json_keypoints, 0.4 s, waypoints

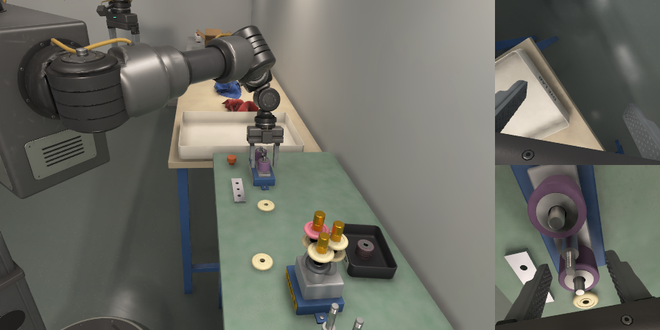R 613 -252 65, -17 -16 -97, 68 -74 0, 62. L 550 313 337, 0 0 -100, 0 100 0, 110. Base. Camera -200 -732 619, 71 48 -51, 58 -81 6
{"right": {"points": [633.8, -232.9, 182.0, 585.5, -222.2, 65.3, 641.0, -282.4, 65.5]}, "left": {"points": [550.5, 312.9, 457.1, 550.4, 377.9, 337.1, 550.4, 247.9, 337.2]}, "base": [0.0, 0.0, 0.000]}

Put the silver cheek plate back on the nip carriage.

{"right": {"points": [629.2, -231.7, 223.0, 582.9, -223.2, 106.3, 634.4, -279.0, 106.5]}, "left": {"points": [550.3, 312.8, 457.0, 550.2, 377.7, 337.0, 550.2, 247.7, 337.1]}, "base": [0.0, 0.0, 0.001]}
